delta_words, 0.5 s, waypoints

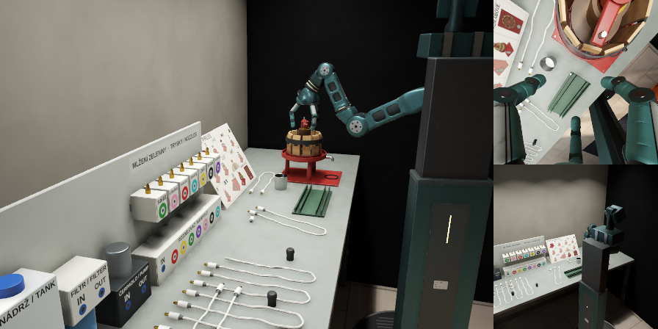R 262 350 1762, 0 100 0, 97 0 -24, 95, tips 0 -61 153, 46 27 153, -46 26 153. Base. Camera 637, 0 29 96, 100 1 0

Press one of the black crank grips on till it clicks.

R left 1 up 1 near 1 close 38t500518500i481489500m519490500 B500500500
